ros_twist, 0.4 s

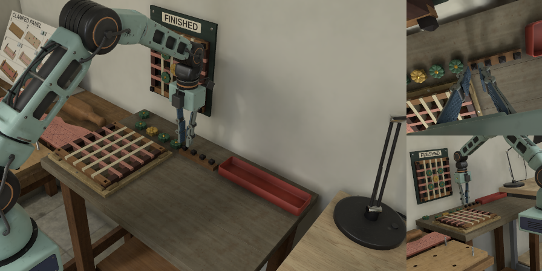R 620 3 61, 0 0 -100, -1 -100 0, 21. Base. Camera -151 -636 725, 67 50 -55, 62 -78 5

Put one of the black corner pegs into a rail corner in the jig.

twist: {linear: {x: 0.001, y: -0.001, z: -0.044}, angular: {x: 0.00, y: 0.00, z: -0.02}}
gripper: {position: 0.021}
cmd_vel: {linear: {x: 0.000, y: 0.000}, angular: {z: 0.000}}
